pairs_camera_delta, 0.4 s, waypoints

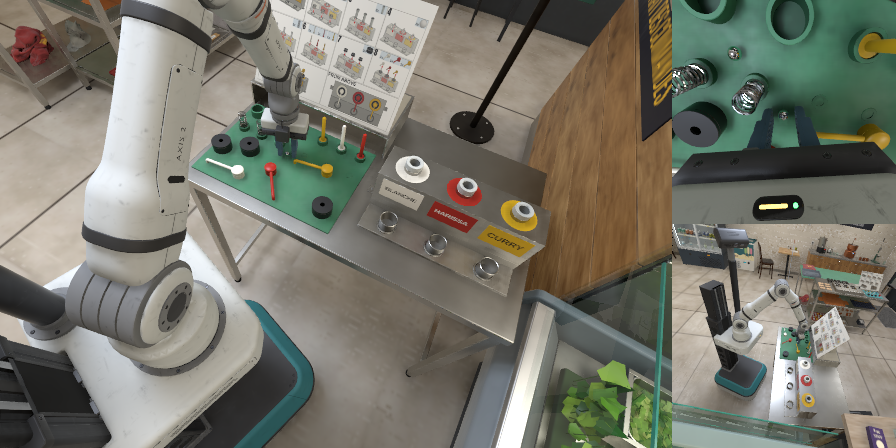R -134 -199 887, -8 52 85, 99 15 1, 27. Base. Camera 687, 9 -52 -85

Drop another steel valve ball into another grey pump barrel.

position x=+0 y=+0 z=+1 rotation rx=+0.2 ry=+0.0 rz=+0.1 grip=-27 | base forward=+0 left=+0 turn_left=+0.0
